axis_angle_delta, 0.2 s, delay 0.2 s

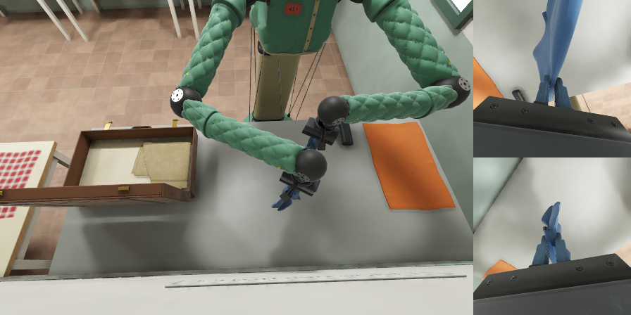R 864 -95 1142, 1 -1 -100, -50 -87 0, 13. L 685 4 1142, 0 0 -100, -51 -86 0, 12. Base. Camera 1096 -283 1894, -44 -1 -90, 2 100 -2

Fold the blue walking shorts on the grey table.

right position: -3.2 -0.8 2.5; rotation: 0.01 0.05 -1.00 11.9; gripper: 0.8
left position: -0.5 2.9 2.5; rotation: 0.01 0.01 -1.00 11.5; gripper: 0.7
base: 0.0 0.0 0.0
